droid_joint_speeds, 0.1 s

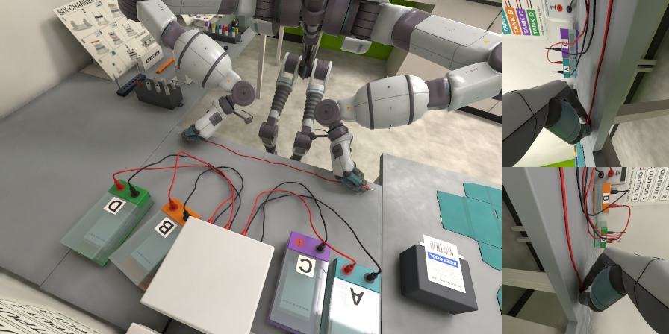R joints 140 42 -129 130 34 -110 73, 646 -304 19, 3 -82 -57, 100 -1 7, 0, tips 21 44 153, 25 70 155, 9 54 81. L joints 138 47 -127 131 30 -109 68, 643 322 18, 5 82 -57, -100 2 -6, 0, tips 21 -47 152, 24 -73 154, 9 -56 79. Torso joints 298. Base. Camera 1173 101 632, -60 -17 -78, -33 94 4

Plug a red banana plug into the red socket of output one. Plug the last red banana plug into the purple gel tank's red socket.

[0.04, 0.01, 0.05, 0.01, 0.05, -0.02, -0.05, 1.00, -0.001, -0.034, 0.011, -0.006, 0.046, 0.011, 0.000, 0.011, -0.013, 0.03, 0.01, 0.04, 0.02, 0.04, -0.02, -0.04, 1.00, -0.004, 0.031, 0.010, -0.005, -0.034, 0.015, 0.000, 0.000, 0.000, 0.000, 0.000, 0.000, 0.00]
